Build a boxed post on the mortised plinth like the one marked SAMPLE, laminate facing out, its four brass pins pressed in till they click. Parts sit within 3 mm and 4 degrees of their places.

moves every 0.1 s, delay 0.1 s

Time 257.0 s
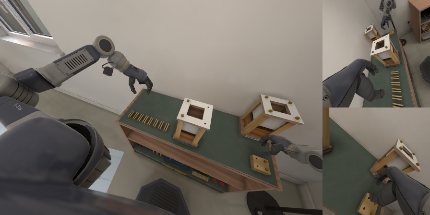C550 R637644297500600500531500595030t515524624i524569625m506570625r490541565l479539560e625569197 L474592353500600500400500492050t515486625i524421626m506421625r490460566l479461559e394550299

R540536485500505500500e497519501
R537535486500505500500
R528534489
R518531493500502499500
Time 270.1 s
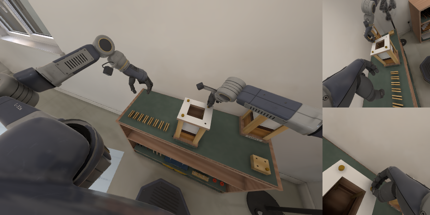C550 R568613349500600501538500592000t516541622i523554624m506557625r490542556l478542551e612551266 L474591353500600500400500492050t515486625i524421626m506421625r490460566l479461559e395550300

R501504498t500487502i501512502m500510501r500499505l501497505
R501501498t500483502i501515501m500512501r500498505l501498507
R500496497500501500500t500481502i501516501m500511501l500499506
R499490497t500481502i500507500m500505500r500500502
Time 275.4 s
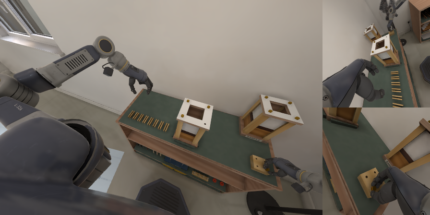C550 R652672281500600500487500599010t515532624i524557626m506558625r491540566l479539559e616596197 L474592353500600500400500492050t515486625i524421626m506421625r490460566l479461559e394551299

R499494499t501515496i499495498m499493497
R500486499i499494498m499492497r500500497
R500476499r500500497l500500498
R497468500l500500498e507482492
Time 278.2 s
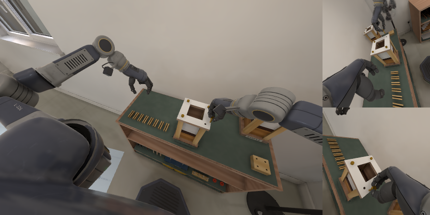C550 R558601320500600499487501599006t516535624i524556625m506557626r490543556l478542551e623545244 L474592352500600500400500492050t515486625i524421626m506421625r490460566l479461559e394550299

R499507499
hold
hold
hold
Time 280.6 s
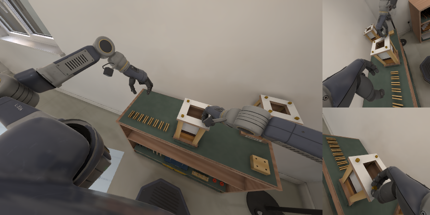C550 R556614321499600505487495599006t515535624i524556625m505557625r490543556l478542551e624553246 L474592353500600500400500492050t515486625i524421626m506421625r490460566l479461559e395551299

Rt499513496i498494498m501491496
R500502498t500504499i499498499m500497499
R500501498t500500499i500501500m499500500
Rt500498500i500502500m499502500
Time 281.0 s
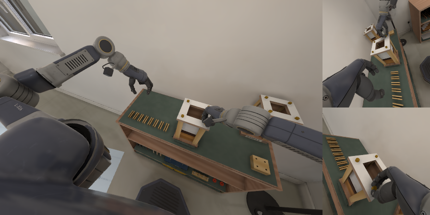C550 R556614321499600504487495599007t515534624i524556625m506557625r490543556l478542551e624553246 L474592353500600500400500492050t515486625i524421626m506421625r490460566l479461559e394551299

R501499498t500497500i500504500m499503500
R501498498499500500500i500503500
R501496499498500499500m500502500
R501495499497501499500t501500500
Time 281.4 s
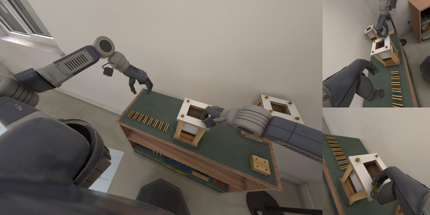C550 R556614320500600503487497599014t515531624i524560625m505560625r490543556l478542551e623552246 L474592352500600500400500492050t515486625i524421626m506421625r490460566l479461559e394551299

R500496499497501500500
R500498499
Ri500502500m500501500r500499502l500499501
R501499499r500499504l500498504
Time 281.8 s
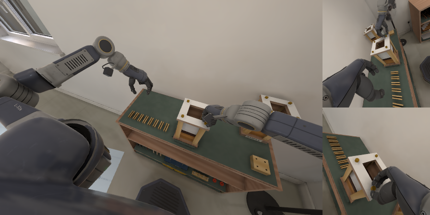C550 R556613320500600500488500599014t515531624i524560625m505561625r490543556l478542551e623551247 L474592352500600500400500492050t515486625i524421626m506421625r490460566l479461559e394551299

Rt500499500m501502500l501497504
Rt500504500i500496500m501496500r500498508l501498508
hold
hold
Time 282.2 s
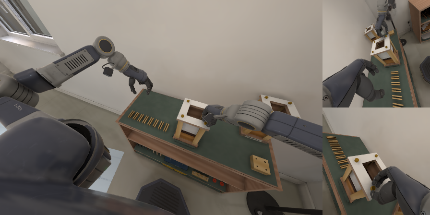C550 R556613320500600500488500599013t515533624i524560625m506561625r490540563l479539557e623551247 L474592352500600500400500492050t515486625i524421626m506421625r490460566l479461559e394551299

Rt499504500i500495500m500495500
Rt499500500i500499500m500495500
Rm501500500
Rt501507498i499498499m500498498l500500499
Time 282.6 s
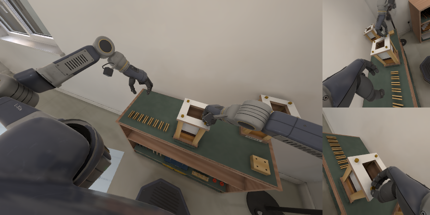C550 R556612321500600500488500599007t515534625i524557626m506556626r490540566l479539560e623551247 L474592352500600500400500492050t515486625i524421626m506421625r490460566l479461559e394551299

Rt501509497i499497499r500501498l501500497
Rt501508498i499496499r500500497
R500503498t501505499m500496499
R500506498t500504499r500500497l500500498
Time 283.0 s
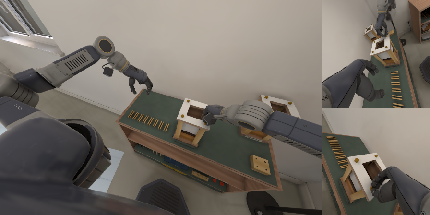C550 R556612321500600500488500599003t516539623i524556625m506557625r490540563l479539557e623551247 L474592352500600500400500492050t515486625i524421626m506421625r490460566l479461559e394551299

R501509498t500505499i499497499
R501510499t500507498i499496499m500496498r500501498l500501498
R501508499t501508498m500495498r499501498l500501498
Rt501508497i499495498
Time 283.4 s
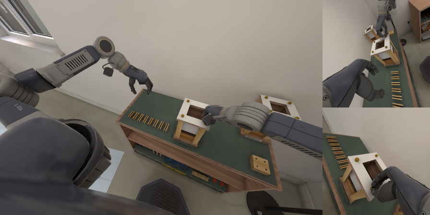C550 R556614321500600501488499599002t515539623i523556625m506556625r491541561l479539555e623552248 L474592353500600500400500492050t515486625i524421626m506421625r490460566l479461559e395551300

Rt501509497m499494497r499501498l500501498
Rt501510496i499494498r500501498
hold
R501505498t501503498i500501499m500499498r500500501l500500501
R501503498t500488501i501511500m501510500r500500503l501499504
R501501498t500479503i501518501m501517501r500499504l500499503e499495500
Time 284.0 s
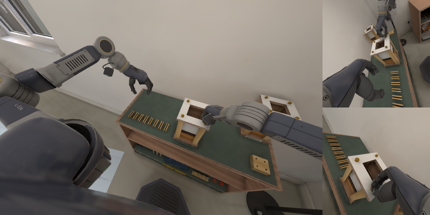C550 R556614321500600500488500599000t515541622i524556624m506557624r490542559l478541554e623552248 L474592353500600500400500492050t515486625i524421626m506421625r490460566l479461559e395551300

R500498498t500477503i500518501m501517501e499495500
R500492497t499476503r500500502l500500502
R502485497501499500500t500490500i499504500m500504500r500500502
R511478493t500498500r500500502
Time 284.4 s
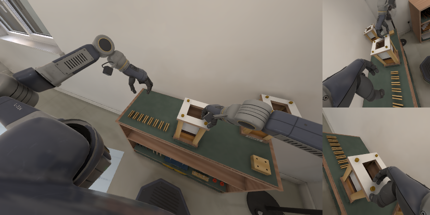C550 R556611320500600500488500599038t515520625i524574625m507573625r490541562l478540556e623549247 L474591352500600500400500492050t515486625i524421626m506421625r490460566l479461559e394550299

R523474488501498500500t500503500r500500502l500500502
R537478482500496500500r500500502e511492455
R547483477500495500500e511498444
R551485475500494500500r500499501l501499501e508508442
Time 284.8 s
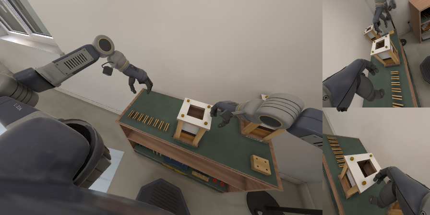C550 R566602316500600500484500599041t515518625i523575625m507574625r490541565l478540559e626546233 L474592352500600500400500492050t515486625i524421626m506421625r490460566l479461559e395550299

R551486474500494500500e503512445
R551486475500495500500e499513451
R550486476499495500500e497514459
R546487477499495499500e496514469
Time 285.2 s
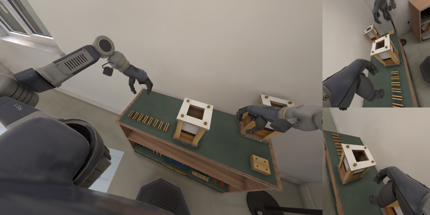C550 R589596306500600501476499597040t515519625i523575625m507574625r490540566l479539560e628550209 L474592353500600500400500492050t515486625i524421626m506421625r490460566l479461559e394551299

R540489480500495499500e496512477
R528492485e497507487
R517495491499498500500e498502494
R507498495
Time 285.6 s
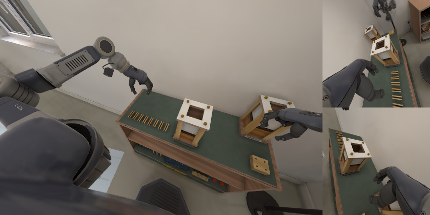C550 R607591297500600501470499595040t515519625i523575625m507574625r490540566l479539560e626556197 L474593353500600500400500492050t515486625i524421626m506421625r490460566l479461559e394552299

hold
R499499500500500499500
R499500499
hold
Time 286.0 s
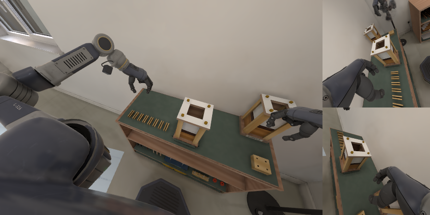C550 R608589297500600500469500595040t515519625i523575625m507574625r490540566l479539560e626554197 L474590353500600500400500492050t515486625i524421626m506421625r490460566l479461559e394550299

hold
hold
R499500499
hold
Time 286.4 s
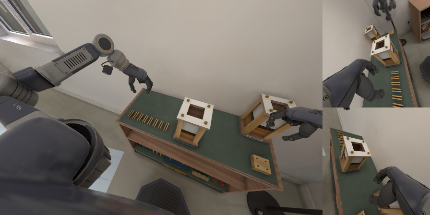C550 R608589297500600500469500595040t515519625i523575625m507574625r490540566l479539560e626554197 L474590353500600500400500492050t515486625i524421626m506421625r490460566l479461559e394550299

hold
hold
hold
hold
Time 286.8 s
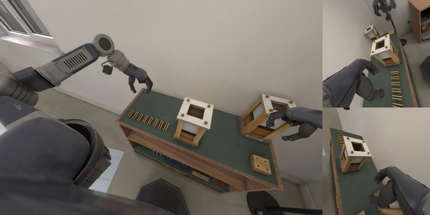C550 R608589297500600500469500595040t515519625i523575625m507574625r490540566l479539560e626554197 L474590353500600500400500492050t515486625i524421626m506421625r490460566l479461559e394550299

done
